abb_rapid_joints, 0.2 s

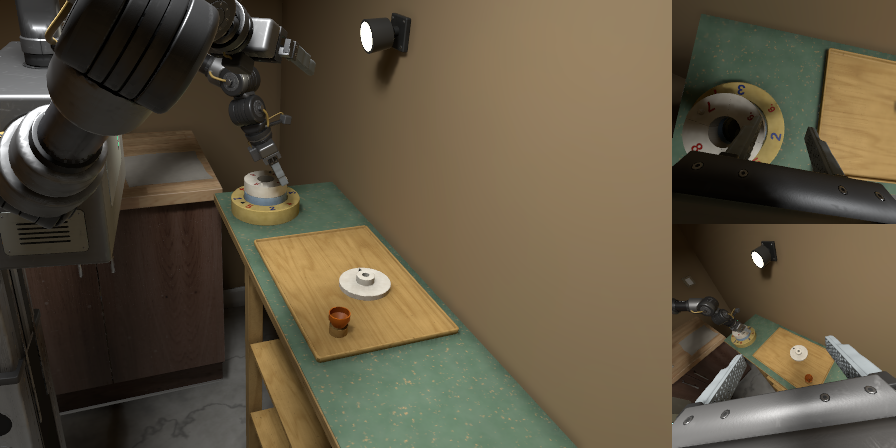R joints 146 48 -88 141 -50 4 -26, 395 -97 584, 57 66 -50, 78 -62 7, 110. L joints 93 73 -109 114 -56 -23 -50, 503 475 146, 43 4 -90, 8 -100 -1, 60. Torso joints 866. Base. Camera 254 -1030 797, 24 86 -46, 97 -23 6
T_ROB_R: MoveAbsJ [146.3,47.6,-88.4,140.8,-49.6,4.4,-26.3], vmax, fine, tool0;
T_ROB_R: g_MoveTo 110.0;
T_ROB_L: MoveAbsJ [93.4,72.8,-109.1,113.8,-55.7,-23.1,-50.3], vmax, fine, tool0;
T_ROB_L: g_MoveTo 60.2;
Set_torso [866.1];
Set_base [0.0,0.0,0.0];

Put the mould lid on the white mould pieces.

T_ROB_R: MoveAbsJ [146.3,47.5,-88.4,140.8,-49.5,4.3,-26.3], vmax, fine, tool0;
T_ROB_L: MoveAbsJ [91.8,69.3,-108.1,112.6,-52.7,-20.3,-57.8], vmax, fine, tool0;
